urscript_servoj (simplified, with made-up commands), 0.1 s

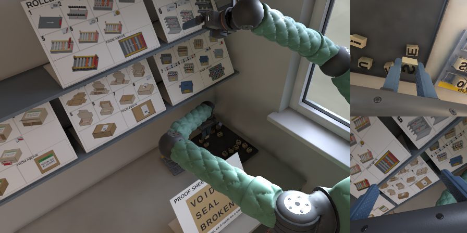R joints 115 -15 -52 80 56 -93 86, 589 440 945, 69 52 -51, 29 -84 -46, 110. L joints 84 41 -106 76 90 -69 -114, 916 330 89, 1 0 -100, -49 87 0, 25. Torso joints 870. Base. Camera -372 644 1442, 74 -8 -67, -15 -99 -5
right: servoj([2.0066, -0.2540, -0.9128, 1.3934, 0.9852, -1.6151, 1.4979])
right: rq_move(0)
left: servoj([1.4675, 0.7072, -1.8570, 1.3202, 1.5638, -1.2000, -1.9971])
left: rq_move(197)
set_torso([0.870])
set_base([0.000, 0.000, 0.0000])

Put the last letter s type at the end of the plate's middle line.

left: servoj([1.4793, 0.8209, -1.8731, 1.4279, 1.5520, -1.1931, -1.6465])
left: rq_move(255)
set_base([0.000, 0.000, -0.0005])
